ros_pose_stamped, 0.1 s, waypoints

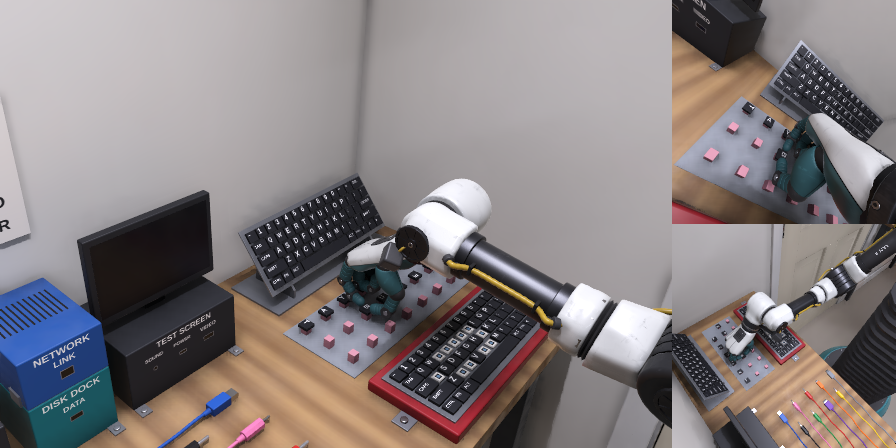R 546 -406 814, 0 0 -100, 99 -10 0, 4, tips 18 32 107, 18 59 108, 7 44 67, -10 41 60, -21 41 54. Base. Camera 202 226 1360, 47 -73 -49, -82 -56 5
pose: {position: {x: 0.5457, y: -0.4060, z: 0.8141}, orientation: {x: -0.742, y: -0.670, z: 0.000, w: 0.001}}
gripper: {position: 0.0043}
thumb: {thumb_x: 0.0180, thumb_y: 0.0322, thumb_z: 0.1069}
index: {index_x: 0.0181, index_y: 0.0592, index_z: 0.1081}
middle: {middle_x: 0.0068, middle_y: 0.0440, middle_z: 0.0666}
ring: {ring_x: -0.0095, ring_y: 0.0407, ring_z: 0.0597}
little: {little_x: -0.0212, little_y: 0.0407, little_z: 0.0537}
base: {forward: 0.0000, left: 0.0000, turn_left: 0.000}

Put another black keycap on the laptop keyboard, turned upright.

pose: {position: {x: 0.5447, y: -0.4054, z: 0.8205}, orientation: {x: -0.740, y: -0.673, z: -0.002, w: -0.005}}
gripper: {position: 0.0000}
thumb: {thumb_x: 0.0183, thumb_y: 0.0354, thumb_z: 0.1054}
index: {index_x: 0.0193, index_y: 0.0558, index_z: 0.1067}
middle: {middle_x: 0.0068, middle_y: 0.0439, middle_z: 0.0663}
ring: {ring_x: -0.0096, ring_y: 0.0409, ring_z: 0.0593}
little: {little_x: -0.0209, little_y: 0.0409, little_z: 0.0533}
base: {forward: -0.0004, left: 0.0001, turn_left: 0.000}
